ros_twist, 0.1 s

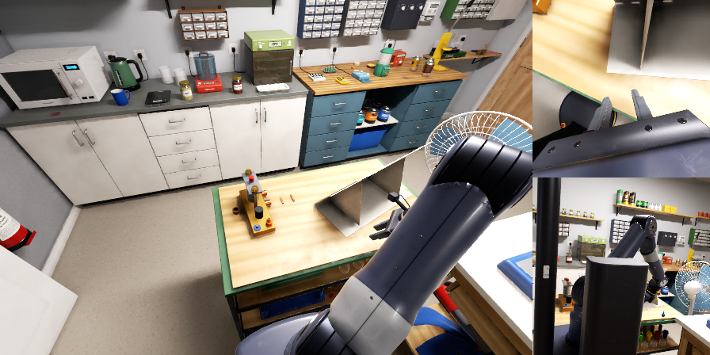R 354 -356 85, 36 31 -88, 63 -78 -1, 38. Base. Camera 21 131 759, 71 -19 -68, -25 -97 0

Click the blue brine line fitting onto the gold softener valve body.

twist: {linear: {x: -0.004, y: -0.233, z: -0.005}, angular: {x: -0.02, y: 0.01, z: -0.11}}
gripper: {position: 0.038}
cmd_vel: {linear: {x: 0.000, y: 0.000}, angular: {z: 0.00}}
